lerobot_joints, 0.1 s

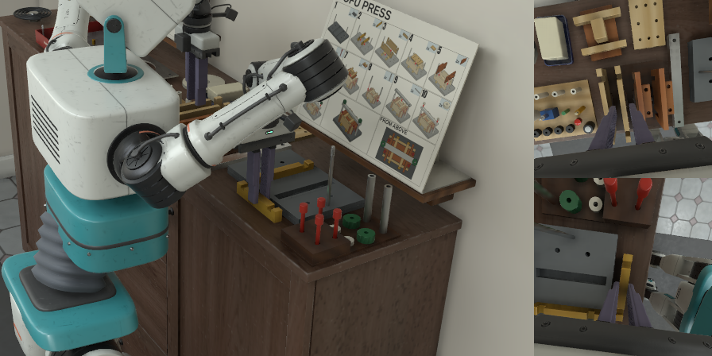R joints 129 20 -118 117 -60 65 -14, 347 -61 32, 0 0 -100, -100 -8 0, 17. L joints 129 67 -110 117 -69 98 -126, 372 307 103, 0 0 -100, 9 -100 0, 28. Torso joints 355. Base. Camera -438 -1458 913, 44 77 -46, 88 -48 5
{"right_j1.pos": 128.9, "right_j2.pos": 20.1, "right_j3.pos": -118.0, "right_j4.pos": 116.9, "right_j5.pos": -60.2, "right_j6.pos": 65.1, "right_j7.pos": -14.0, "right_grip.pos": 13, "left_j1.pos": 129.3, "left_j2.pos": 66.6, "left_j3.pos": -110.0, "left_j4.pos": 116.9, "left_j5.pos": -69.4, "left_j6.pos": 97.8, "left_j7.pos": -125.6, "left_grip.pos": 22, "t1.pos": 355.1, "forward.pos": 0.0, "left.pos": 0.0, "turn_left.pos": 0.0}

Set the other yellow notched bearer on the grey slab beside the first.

{"right_j1.pos": 129.6, "right_j2.pos": 22.0, "right_j3.pos": -114.0, "right_j4.pos": 115.7, "right_j5.pos": -58.3, "right_j6.pos": 70.1, "right_j7.pos": -23.7, "right_grip.pos": 0, "left_j1.pos": 129.3, "left_j2.pos": 66.5, "left_j3.pos": -110.0, "left_j4.pos": 116.8, "left_j5.pos": -69.4, "left_j6.pos": 97.8, "left_j7.pos": -125.5, "left_grip.pos": 22, "t1.pos": 355.2, "forward.pos": -0.2, "left.pos": 0.1, "turn_left.pos": 0.0}
